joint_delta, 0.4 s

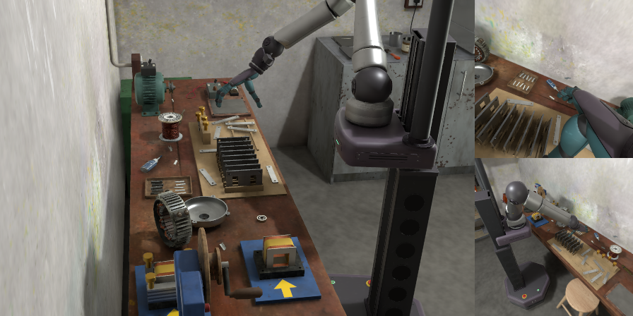R joints 86 48 53 105 4 28 -53, 463 -227 219, -1 26 -96, 99 10 2, 96, tips 15 -24 116, 21 117 116, 4 120 116, -13 122 112, -28 116 94. Torso joints 735. Base. Camera 387 1650 994, 4 -89 -46, -100 -5 2

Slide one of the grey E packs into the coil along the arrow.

R474747481257541782485500t500496498i500504499m500502500r500500500l499503497 B500500500
